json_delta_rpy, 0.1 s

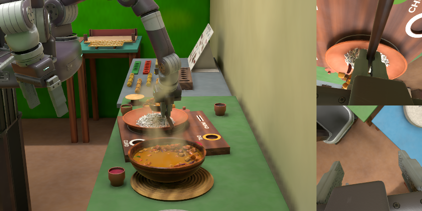R 169 -480 355, 16 22 -96, 79 -61 -1, 94. L 442 119 134, -8 40 -91, -98 -22 -1, 10. Base. Camera 465 -1530 685, -3 95 -30, 100 2 -2

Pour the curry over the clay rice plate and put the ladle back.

{"left": {"position": {"x": 1.4, "y": 6.2, "z": 4.3}, "rotation": {"roll": -2.5, "pitch": -2.1, "yaw": 0.9}, "grip": 0.00}}
